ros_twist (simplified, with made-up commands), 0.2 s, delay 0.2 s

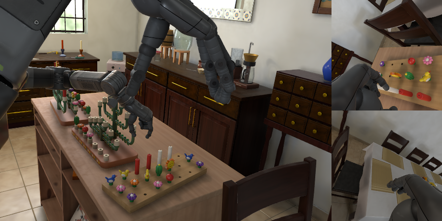R 440 -320 534, 0 0 -100, 100 0 0, 96, tips 15 -12 123, 21 106 124, 4 106 125, -13 107 122, -28 104 102. L 470 305 177, 4 15 -99, -97 25 0, 21, tips 15 -22 124, 15 -71 125, 7 -44 74, -10 -40 66, -22 -39 59. Base. Camera 352 -688 637, 19 92 -34, 98 -17 8

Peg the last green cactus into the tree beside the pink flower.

right_twist: {linear: {x: 0.002, y: -0.001, z: -0.001}, angular: {x: 0.00, y: 0.00, z: 0.00}}
right_gripper: {position: 0.096}
right_thumb: {thumb_x: 0.000, thumb_y: 0.000, thumb_z: 0.000}
right_index: {index_x: 0.000, index_y: 0.000, index_z: 0.000}
right_middle: {middle_x: 0.000, middle_y: 0.000, middle_z: 0.000}
right_ring: {ring_x: 0.000, ring_y: 0.000, ring_z: 0.000}
right_little: {little_x: 0.000, little_y: 0.000, little_z: 0.000}
left_twist: {linear: {x: 0.109, y: -0.070, z: -0.110}, angular: {x: 0.01, y: 0.00, z: -0.03}}
left_gripper: {position: 0.021}
left_thumb: {thumb_x: 0.000, thumb_y: 0.000, thumb_z: 0.000}
left_index: {index_x: 0.000, index_y: 0.000, index_z: 0.000}
left_middle: {middle_x: 0.000, middle_y: 0.000, middle_z: 0.000}
left_ring: {ring_x: 0.000, ring_y: 0.000, ring_z: 0.000}
left_little: {little_x: 0.000, little_y: 0.000, little_z: 0.000}
cmd_vel: {linear: {x: 0.000, y: 0.000}, angular: {z: 0.00}}
